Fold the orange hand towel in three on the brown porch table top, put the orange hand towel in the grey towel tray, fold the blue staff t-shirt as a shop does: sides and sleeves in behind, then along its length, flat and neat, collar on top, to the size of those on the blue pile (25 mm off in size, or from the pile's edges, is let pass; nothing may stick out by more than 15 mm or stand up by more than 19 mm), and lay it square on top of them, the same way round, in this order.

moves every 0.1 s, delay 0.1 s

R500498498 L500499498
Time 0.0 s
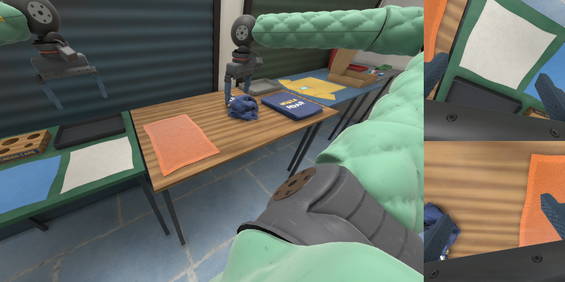C539 R526566405500600500427500432110e641510352 L397556368500600500427500432110e339520257 E457539

E490502
E465506
E436511
E419515
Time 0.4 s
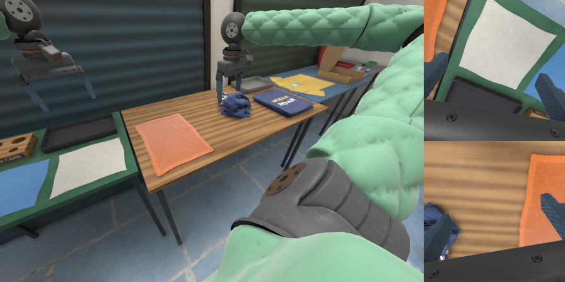C540 R512566406500600500433500426110e631510363 L386555359500600500433500426110e337519244 E452540

E424514
E448509
R501499499
hold
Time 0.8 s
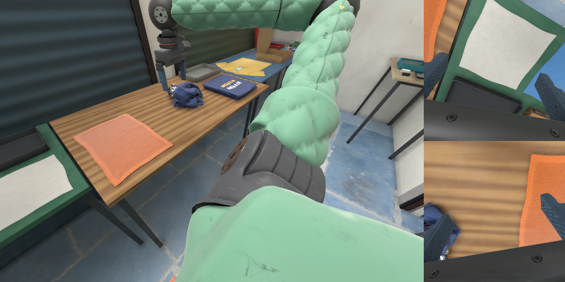C543 R460565403500600500457500410110e587509397 L354555321500600500457500410110e341519197 E435543

hold
hold
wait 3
B501495497
B502487491
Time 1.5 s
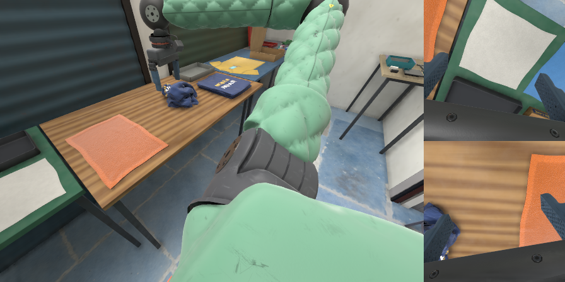C543 R457565402500600500459500409110e584509399 L352555318500600500459500409110e342519195 E434543

B504478486
B505471481
B506463476
B507459473
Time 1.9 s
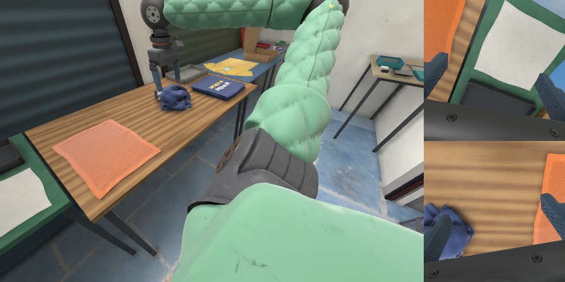C543 R457565403500600500459500409110e586509400 L352555319500600500459500409110e343519199 E434543

B508455471
B508454470
B507453469
B507455470
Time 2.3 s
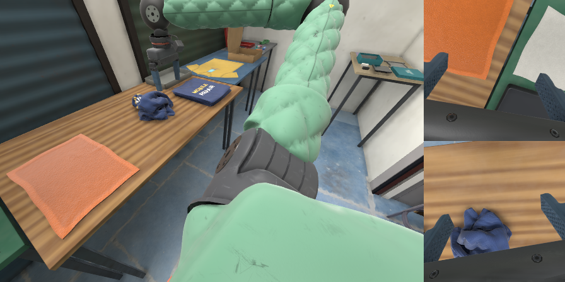C543 R457565403500600500459500409110e584509398 L352555318500600500459500409110e342518194 E434543

B506460474
B505466477
B505474482
B504481488
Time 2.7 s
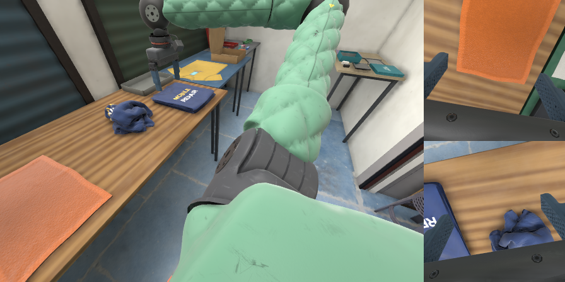C544 R457566402500600500459500409110e583509397 L352555318500600499459499409110e341518192 E434543

B502490494
hold
hold
hold
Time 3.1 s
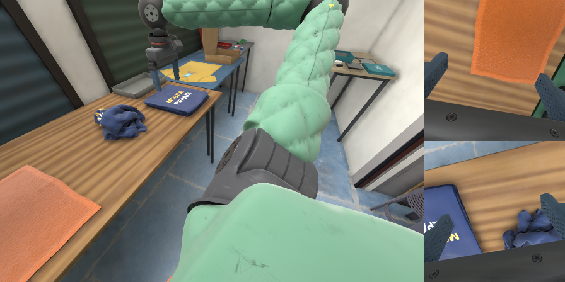C543 R457565402500600500459500409110e583509398 L352555317500600500459500409110e342519192 E434543

hold
L501499501
R501498500 L501497499
R501493498e494498504 L501493498e500498505
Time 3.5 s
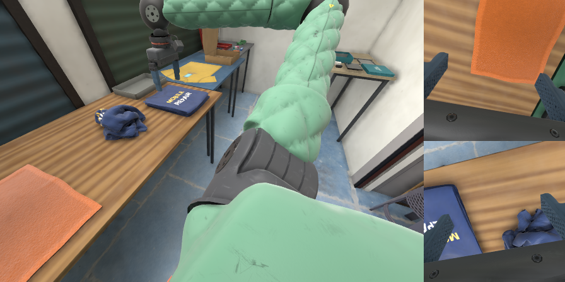C543 R457565403500600500459500409110e584509398 L352554318500600500459500409110e342518193 E434543

R501487497e495492504 L500488498e500492505
R501482497e495487505 L500483498e500487506
R501479498e494485505 L501479498e500484506
R501475499e494484505 L501475499e500482506
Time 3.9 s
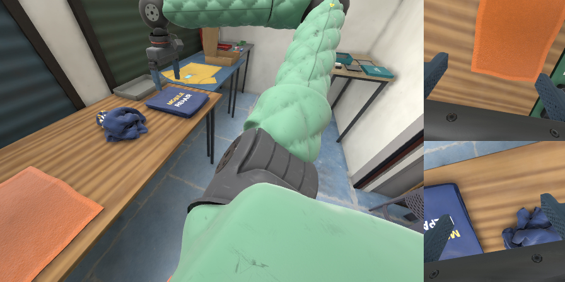C543 R457565402500600500459500409110e584508398 L352554318500600500459500409110e342518193 E434543

R501475499e494483505 L501475499e500481507
R501475499e494481504 L501475499e500480506
R501477498e494482504 L501478498e500482506
R501478498e494484505 L501479498e500483506
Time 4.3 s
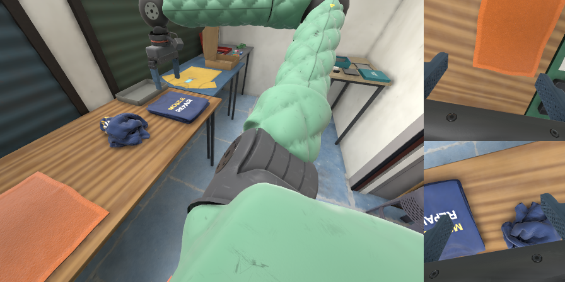C543 R457564402500600500459500409110e584507398 L352553318500600500459500409110e342517193 E434543

R501478499e494483505 L500478498e500482506
R501477499e494482505 L500477498e500481506
R501477498e494483505 L501478498e500482506
R501479498e494483505 L501479499e500483506
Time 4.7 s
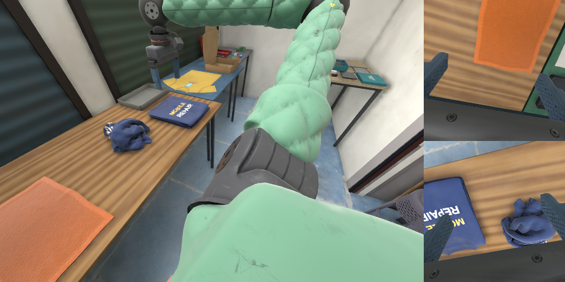C543 R457564402500600500459500409110e584508398 L352553318500600500459500409110e342518193 E434543

R501479498e494483505 L501478499e500483507
R501477498e494483505 L501478498e500482506
R501477499e494483505 L501478498e500482506
R501478499e494483505 L501478498e500482506
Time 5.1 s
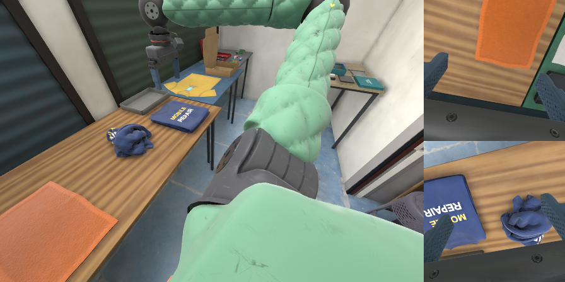C543 R457564402500600500459500409110e584508398 L352553318500600500459500409110e342518193 E434543

R501478498e494482505 L501478498e500482507
R501478498e494482505 L500478498e500482507
R501477498e493483505 L500477498e500482507
R501477499e493483505 L501477499e500482507
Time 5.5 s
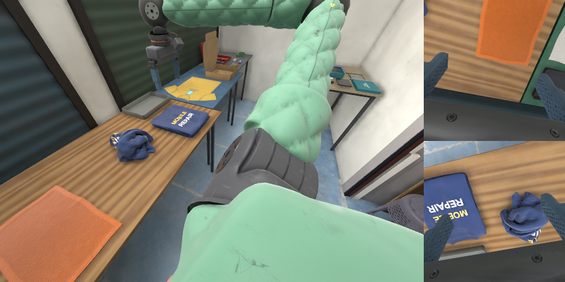C543 R457564402500600500459500409110e584507398 L352553318500600500459500409110e342517193 E434543

R501479498e494484505 L501479499e500483507
R501479498e494484505 L501480498e500483507
R501482498e493485506 L501482498e500485506
R501486499e493487506 L501486498e499487506
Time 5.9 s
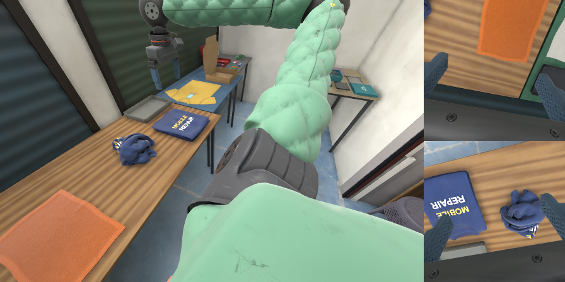C543 R457564402500600500459500409110e584507398 L352553318500600500459500409110e342517193 E434543

R501492499e493494506 L500492498e499494506
hold
hold
hold
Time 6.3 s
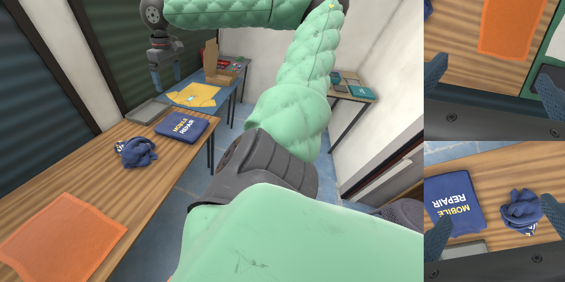C543 R457566402500600500459500409110e584509398 L352555318500600500459500409110e342519193 E434543

hold
hold
E507501
L501498498 E528502
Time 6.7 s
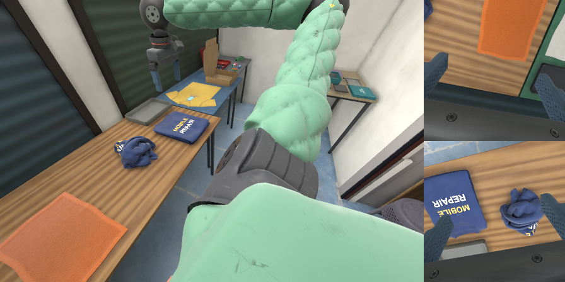C543 R457565402500600500459500409110e584509398 L352555318500600500459500409110e342519193 E434543

R501498498 E559503
E592505
E618506
E631507
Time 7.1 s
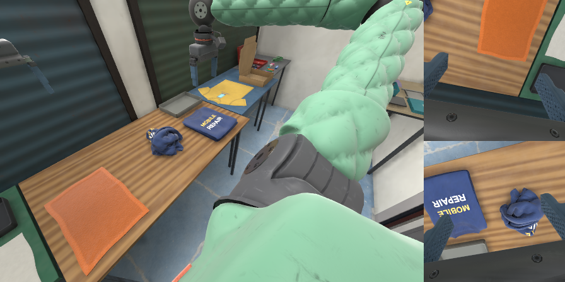C545 R517565406500600500431500428110e635508359 L389554362500600500431500428110e338518248 E454544

E627507
E607506
E577504
hold
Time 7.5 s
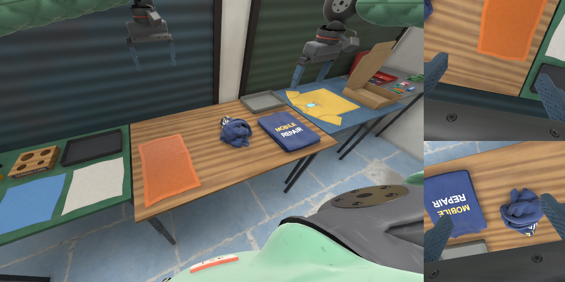C546 R597565377500600500405500470110e679508280 L464554399500600500405500470110e364518323 E482546

hold
hold
hold
hold
hold
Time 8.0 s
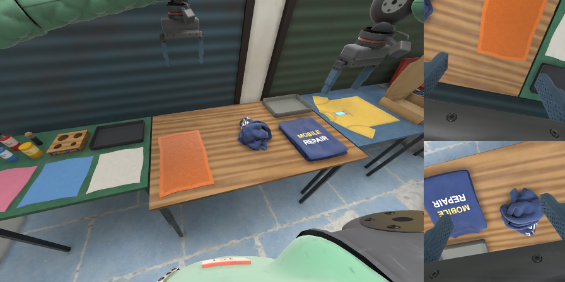C546 R606565371500600500403500476110e681508268 L475554401500600500403500476110e370518331 E486546

hold
R483511495500493500496 L494514489500493500496
R467525492500487500492 L490528479500487500492
R461529492500485500500 L487533477500485500500
R463526492500486500496 L488530479500486500496
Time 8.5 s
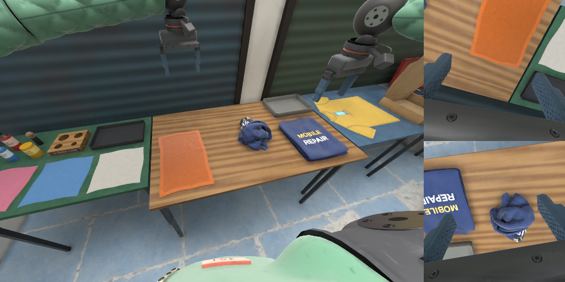C546 R595574369500600500408500461102e682515277 L471564394500600500408500461102e364522329 E486546

R467525491500487500500 L490528480500487500500
R471523491501487500500e491496526 L491526480500487500500e489511495
R471522492501488501497e481465522 L492525480500488499497e489510495
R468522492500487501500e470441525 L490526479500487499500
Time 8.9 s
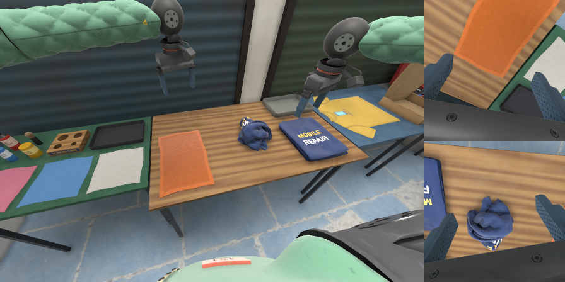C546 R583584366500600500416501445095e681517285 L468575387500600500416500445095e358525325 E486546

R465524491500486500496e464444532 L488529479500486500496
R463526492500486500500e463457539 L488531479500486500500
R463529493500485501496e466473544 L489533478500485500496
R463529493500485501500e468485547 L490532478500485500500
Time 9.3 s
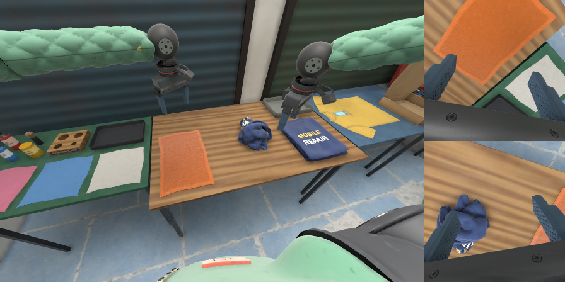C546 R566597363501600500432500427087e665492302 L463591378500600500432500427087e351532321 E486546

R463530492500485501496 L490533477500485500496
R462529491500484501500 L489533476500485500500
R461529491501484500496 L488532476500485500496
R460529491501484500500 L488533476500484499500
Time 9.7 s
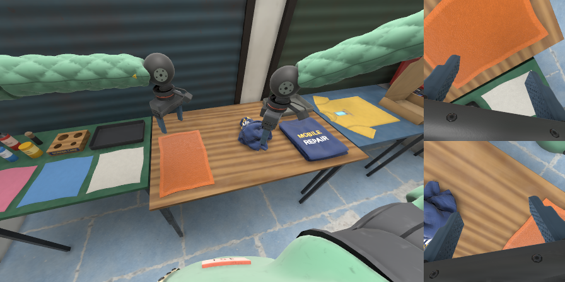C546 R552609360500600500448500414079e653488317 L459604369500600500448500414079e345537317 E486546

R459530491500484501496 L487534475500484499496
R461529492500485501500 L487534476500485500500e488517490
R462530492500484500496 L489533477500485500497
R462530492500484500500 L490532477500484500500
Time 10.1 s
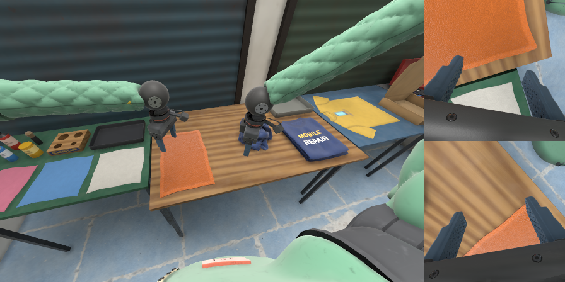C546 R533625357501600500474500403071e627487343 L454622358500600500474500404072e339546310 E486546

R462529492500485501497 L489533477500484500496
R462529492501485501500 L488533476500485500500
R462529492501485501496e459534540 L489532477500485500496
R463528492500485500500e467543538 L489532477500485500500
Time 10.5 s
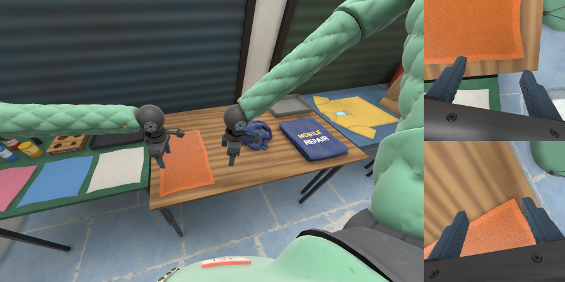C546 R518636354500600500494500400064e609491356 L450635349500600500494500400064e335554306 E486546

R465528492500485500496e472549534 L490532478500485500496
R467526493500486501500e482555529 L491532478500486500500
R480517495500491501500e493541518 L490532478500485500500
R495504498e500516506 L493523483500489500500
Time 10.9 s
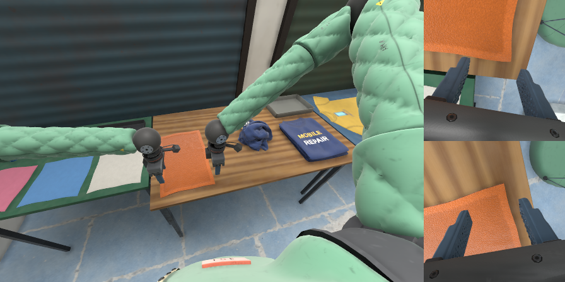C546 R503649351500600499516499401060e598511371 L445650340500600500517500401060e331563300 E486546

L497510490500495500500
hold
hold
hold
